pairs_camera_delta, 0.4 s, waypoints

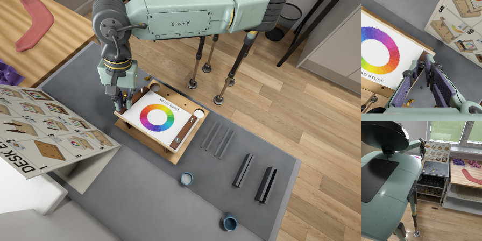R -177 -55 516, -18 56 81, -98 -12 -14, 15. Base. Camera 1375, 5 -38 -92

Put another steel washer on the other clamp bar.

position x=+0 y=+0 z=+0 rotation rx=+0.0 ry=-0.1 rz=+0.0 grip=+15 | base forward=+0 left=+0 turn_left=+0.0
